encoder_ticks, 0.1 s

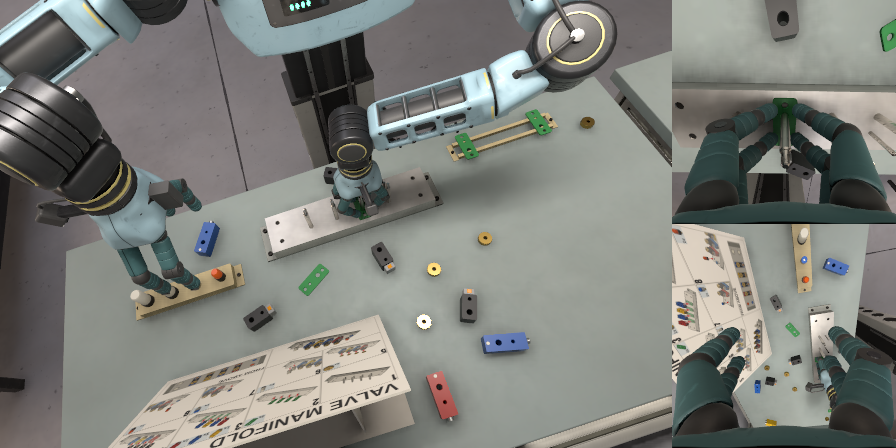R joints 67 72 -49 121 -87 109 57, 393 -301 330, 0 0 -100, -99 16 0, 92, tips 19 -54 131, 19 55 132, -19 55 132, -19 -55 132. L joints 67 9 -108 106 -119 77 14, 274 -38 56, -1 0 -100, 0 -100 0, 14, tips 19 16 130, 19 -14 130, -19 -14 130, -19 15 130. Torso joints 847. Base. Camera 657 -108 763, -45 1 -89, 29 95 -14
2806,2868,1485,3426,1061,3290,2691,92,19,-54,131,19,55,132,-19,55,132,-19,-55,132,2808,2155,817,3257,697,2923,2206,14,19,16,130,19,-14,130,-19,-14,130,-19,15,130,847,0,0,2048

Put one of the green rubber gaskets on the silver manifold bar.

2774,2866,1469,3446,1034,3254,2518,73,19,-43,131,19,44,132,-19,44,132,-19,-44,132,2839,2165,849,3303,732,2960,2218,28,19,22,131,19,-22,131,-19,-22,131,-19,22,131,847,0,0,2048
